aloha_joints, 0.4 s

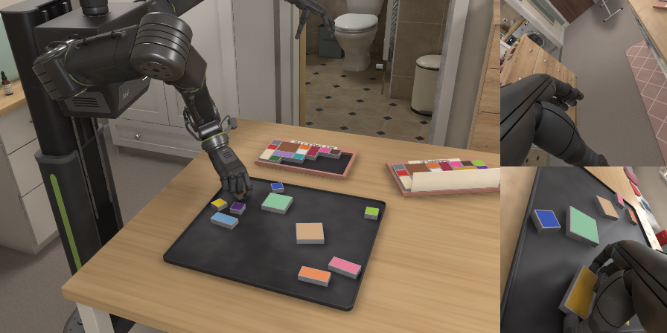R joints 113 22 -143 129 -124 75 -27, 422 -159 859, 0 0 -100, 78 -63 0, 35, tips 13 7 93, 13 72 93, 5 37 62, -8 34 56, -18 32 50. L joints 125 69 -112 105 77 -72 49, 539 359 1091, 0 0 -100, -98 -20 0, 81, tips 13 10 103, 18 -89 104, 3 -90 105, -11 -90 102, -24 -88 86. Torso joints 701. Base. Camera 704 -1089 1496, -22 83 -50, 97 23 -5
[2.176, 1.208, -1.963, 1.834, 1.337, -1.248, 0.852, 1.00, 0.013, 0.010, 0.103, 0.018, -0.089, 0.104, 0.003, -0.090, 0.105, -0.011, -0.090, 0.102, -0.024, -0.088, 0.086, 1.965, 0.379, -2.491, 2.247, -2.170, 1.301, -0.467, 0.43, 0.013, 0.007, 0.093, 0.013, 0.072, 0.093, 0.005, 0.037, 0.062, -0.008, 0.034, 0.056, -0.018, 0.032, 0.050, 0.701, 0.000, 0.000, 0.000]

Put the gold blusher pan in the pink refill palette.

[2.176, 1.208, -1.963, 1.835, 1.337, -1.248, 0.852, 1.00, 0.013, 0.010, 0.103, 0.018, -0.089, 0.104, 0.003, -0.090, 0.105, -0.011, -0.090, 0.102, -0.024, -0.088, 0.086, 1.990, 0.388, -2.483, 2.262, -2.150, 1.303, -0.480, 0.24, 0.014, 0.014, 0.094, 0.014, 0.064, 0.094, 0.005, 0.037, 0.058, -0.008, 0.034, 0.052, -0.017, 0.033, 0.047, 0.701, 0.000, 0.000, 0.000]
